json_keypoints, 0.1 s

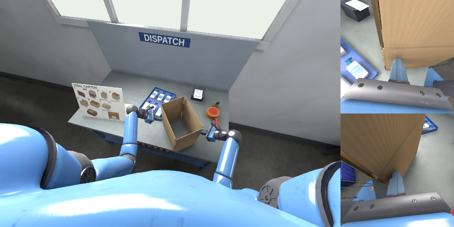R 438 -164 157, 33 69 -64, 90 -43 0, 0. L 509 125 156, 16 -75 -65, -98 -21 0, 0. Base. Camera 99 7 901, 53 6 -84, 11 -99 0
{"right": {"points": [399.1, -246.7, 234.0, 429.5, -159.3, 157.0, 447.5, -167.9, 157.0]}, "left": {"points": [489.7, 214.7, 233.1, 499.4, 123.0, 155.7, 519.0, 127.3, 155.6]}, "base": [0.0, 0.0, 0.000]}

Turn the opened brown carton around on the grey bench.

{"right": {"points": [368.4, -235.1, 233.8, 403.3, -149.4, 156.7, 420.8, -158.9, 156.7]}, "left": {"points": [510.6, 203.6, 232.8, 522.5, 112.1, 155.4, 542.3, 117.0, 155.3]}}
